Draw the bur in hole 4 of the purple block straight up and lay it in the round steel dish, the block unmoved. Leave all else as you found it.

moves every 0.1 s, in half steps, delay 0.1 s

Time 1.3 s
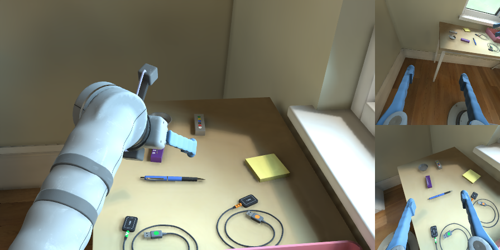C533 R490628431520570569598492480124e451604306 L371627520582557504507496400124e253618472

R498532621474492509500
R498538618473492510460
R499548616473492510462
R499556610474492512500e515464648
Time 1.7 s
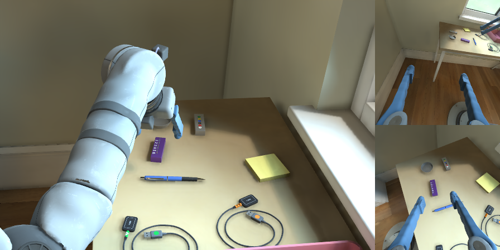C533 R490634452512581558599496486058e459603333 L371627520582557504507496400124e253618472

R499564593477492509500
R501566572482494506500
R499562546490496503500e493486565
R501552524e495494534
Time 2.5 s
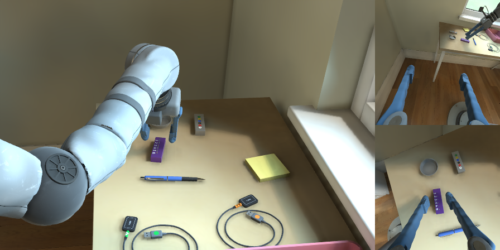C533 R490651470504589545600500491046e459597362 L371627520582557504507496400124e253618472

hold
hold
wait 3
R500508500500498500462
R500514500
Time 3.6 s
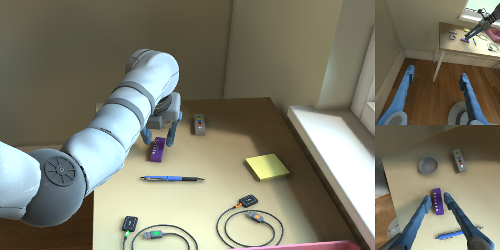C533 R490654470504589545600500492023e458598362 L371627520582556504507496400124e253618472

R500510500
R500506500
hold
hold
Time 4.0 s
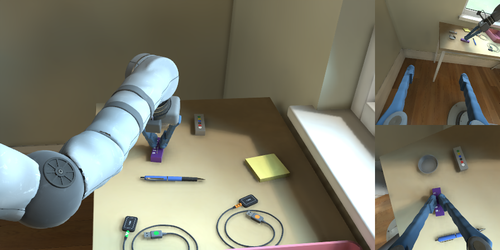C533 R490656470504589545600500492007e458599362 L371627520582556504507496400124e253618472

hold
hold
R502502499500500500494
hold
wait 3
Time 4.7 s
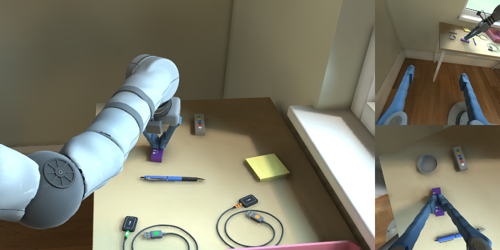C533 R490657470504589545600500492000e458599362 L371627520582556504507496400124e253618472

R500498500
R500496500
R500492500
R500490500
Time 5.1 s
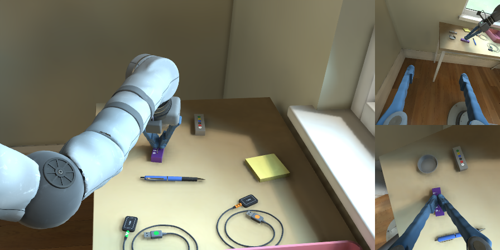C533 R490656470504589545600500492000e458599362 L371627520582556503507496400124e253618472

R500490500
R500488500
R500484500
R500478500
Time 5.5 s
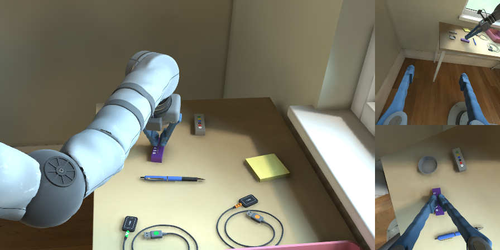C533 R490654470504589545600500492002e458598362 L371627520582556504507496400124e253618472

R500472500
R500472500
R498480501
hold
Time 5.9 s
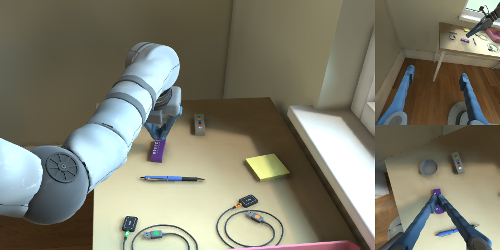C533 R490650470504589545600500492000e460596362 L371627520582556503507496400124e253618472

hold
hold
R500500500500500500510
R500500500500500500509
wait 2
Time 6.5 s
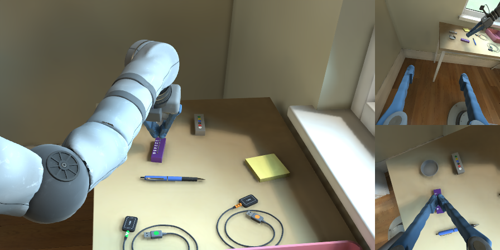C533 R490649470504589545600500492000e460596362 L371627520582556504507496400124e253618472

R500504500
R500512500
R500522500
R500526500
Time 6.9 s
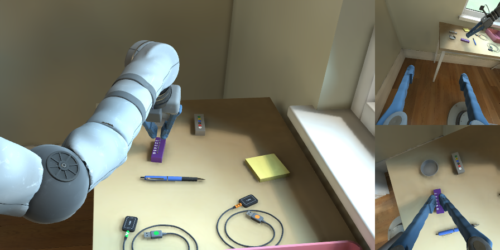C533 R490650470504589545600500492008e460596362 L371627520582556504507496400124e253618472

R500526500
R500522500
R500518500
R500514500
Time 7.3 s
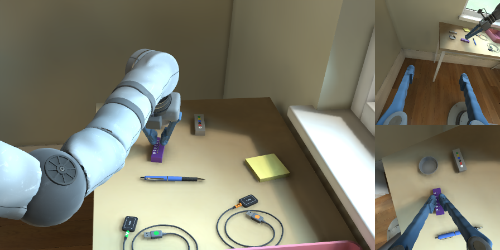C533 R490654470504589545600500492008e459598362 L371627520582556504507496400124e253618472

R500510500
hold
hold
R500502500
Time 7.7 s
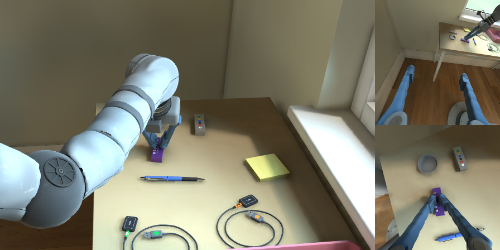C533 R490656470504589545600500492008e458598362 L371627520582556504507496400124e253618472

hold
hold
hold
hold
hold
R502500499500500500492
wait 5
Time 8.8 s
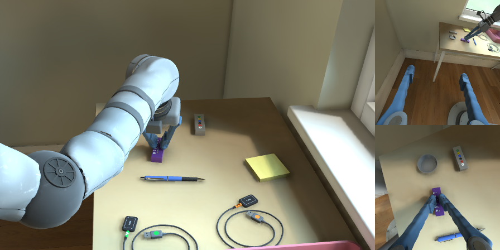C533 R490656470504589545600500492008e458599362 L371627520582556504507496400124e253618472

hold
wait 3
R500498500
R500496500
R500494500
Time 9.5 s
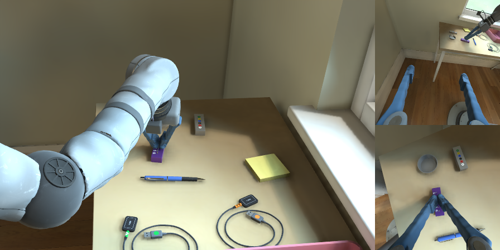C533 R490656470504589545600500492000e458599362 L371627520582556504507496400124e253618472

R500492500
R500490500
R500486500
R500482500
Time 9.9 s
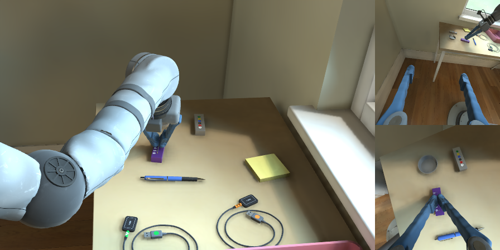C533 R490655470504589545600500492000e458598362 L371627520582556504507496400124e253618472

R500478500
R500474500
R500472500
hold
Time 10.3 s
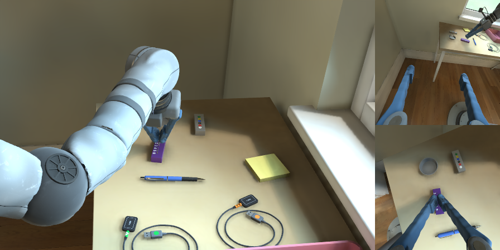C533 R490652470504589545600500492000e459596361 L371627520582556503507496400124e253618472

R498490501
hold
hold
hold
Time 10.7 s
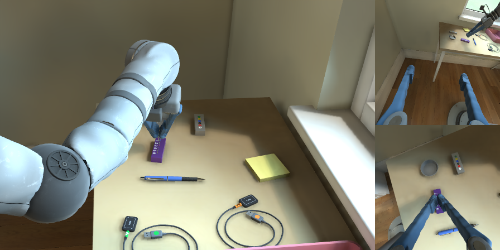C533 R490649470504589545600500492000e460595361 L371627520582556504507496400124e253618472

R500498517498500497500
R500494537497498492500
R498492568494492482500
R500494587493488473500e484462589
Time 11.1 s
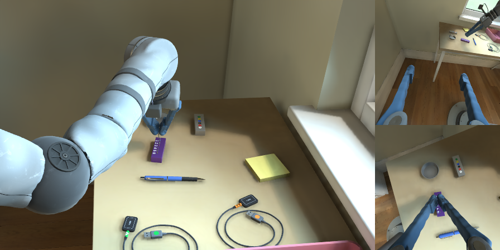C533 R490649474506590544600497493000e460594364 L371627520582557504507496400124e253618472

R499498596489486466500e481450599
R501504589490484463500e477446597
R501510579489484461500e471454589
R501516569490484463500e465464581
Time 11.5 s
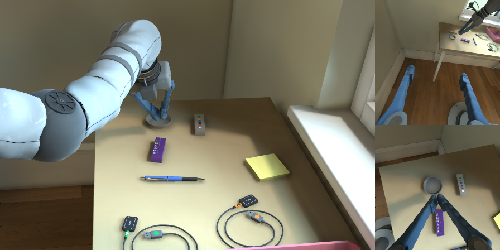C533 R489649489519590540598478502000e456587381 L371627520582557504507496400124e253618472

R500522554489486466500e463476567
R501528542491488472500e466484555
R500532527495492479500e473492540
R500532517
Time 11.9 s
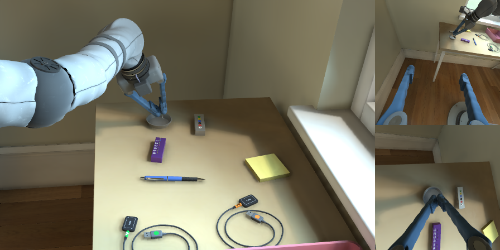C533 R489653499533587537591460512000e450581394 L371627520582557504507496400124e253618472

R500526507499498496500
R500522503
R500514500
R500508500
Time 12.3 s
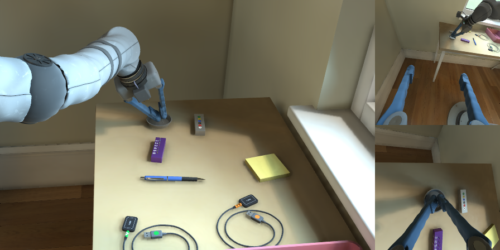C533 R489657500536586537589457514000e446582397 L371627520582557504507496400124e253618472

R500504500
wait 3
R500500500500500500510
R500500500500500500503
R500494500
R500480500
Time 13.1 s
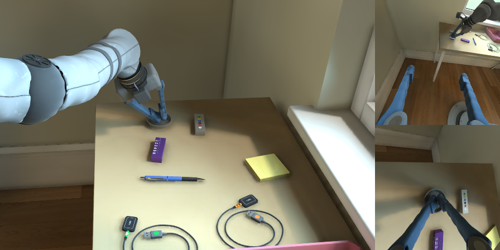C533 R489658500536586537589457514000e446583398 L371627520582556503507496400124e253618472

R496456498500500500540
R490432490500500500540
R479414478500500500540
R467406465500500500540
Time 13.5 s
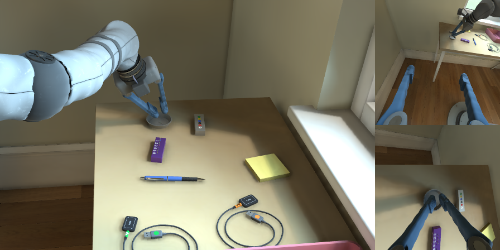C533 R489652500536586537589457514017e449579395 L371627520582556503507496400124e253618472

R460412460500500500540
R459426458498500501540
R469450468498500501540
R481474481498500501540
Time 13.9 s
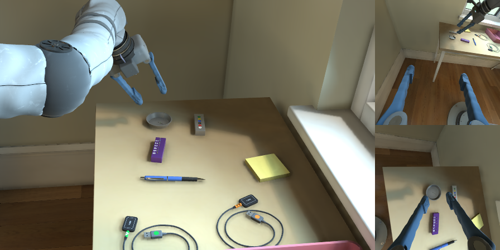C533 R483636494536585538589456514048e458571386 L371627520583556503507496400124e253618472

R492492493498500501540
R499500498498500501538
hold
hold
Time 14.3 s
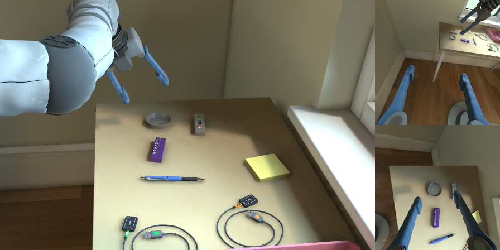C533 R480633491536586537589456514092e460569384 L371627520582556503507496400124e253618472

hold
hold
hold
hold
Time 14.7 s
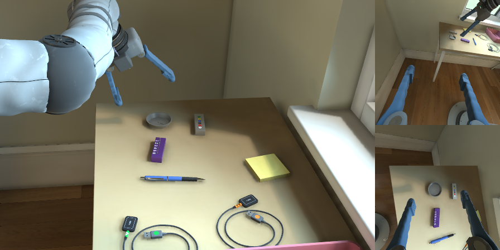C533 R480633491536586537589457514124e460569384 L371627520582556503507496400124e253618472

hold
hold
hold
hold
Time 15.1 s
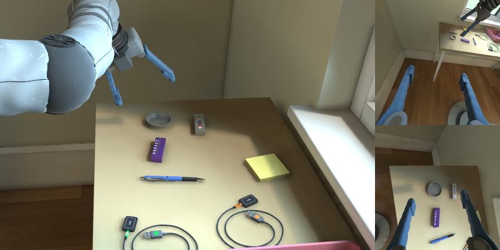C533 R480633491536586537589457514124e460569384 L371627520582556504507496400124e253618472

hold
hold
hold
hold
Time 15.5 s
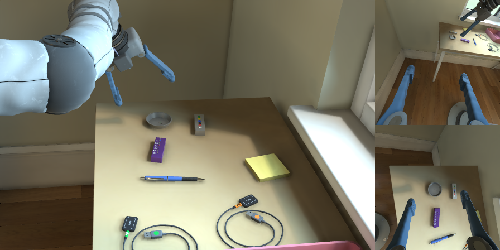C533 R480633491536586537589457514124e460569384 L371627520582556504507496400124e253618472

done
